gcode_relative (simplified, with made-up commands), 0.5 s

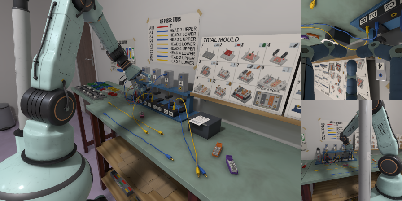R 437 89 191, 41 -51 -76, 91 30 29, 19, tips 0 -18 133, 15 9 132, -16 9 133. Base. Camera -111 -610 438, 60 73 -34, 77 -64 -2

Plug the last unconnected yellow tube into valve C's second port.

G91 G1 X-50.3 Y-41.0 Z3.9 A-7.8 B25.3 C18.2 S19.6
